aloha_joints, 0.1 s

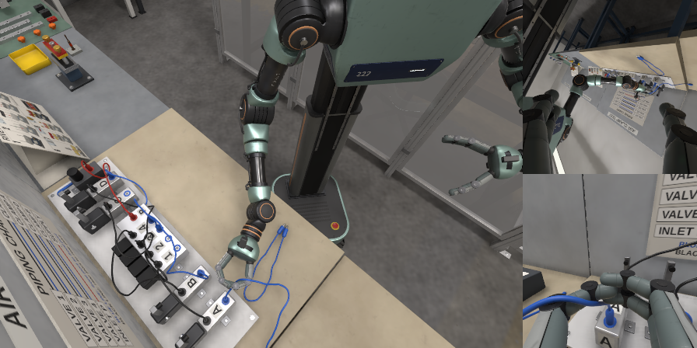R joints -13 16 83 79 32 30, 523 -460 971, 86 -50 -6, -50 -87 6, 0, tips 0 0 126, 12 -3 129, -12 -2 129. L joints -14 50 115 -63 86 27, 302 187 1131, -23 -91 -35, 93 -10 -36, 126, tips 0 75 145, 12 -74 147, -12 -74 147. Torso joints 878. Base. Camera 653 -400 1780, -50 8 -86, 12 99 2
[-0.250, 0.868, 2.010, -1.095, 1.509, 0.464, 1.00, 0.000, 0.075, 0.145, 0.012, -0.074, 0.147, -0.012, -0.074, 0.147, -0.219, 0.272, 1.443, 1.380, 0.554, 0.516, 0.00, 0.000, 0.000, 0.126, 0.012, -0.003, 0.129, -0.012, -0.002, 0.129, 0.878, 0.000, 0.000, 0.000]

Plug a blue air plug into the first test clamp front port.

[-0.254, 0.873, 2.011, -1.091, 1.505, 0.460, 1.00, 0.000, 0.075, 0.145, 0.012, -0.074, 0.147, -0.012, -0.074, 0.147, -0.243, 0.272, 1.480, 1.406, 0.556, 0.489, 0.00, 0.000, 0.012, 0.117, 0.012, -0.014, 0.120, -0.012, -0.013, 0.120, 0.878, 0.000, 0.000, 0.000]
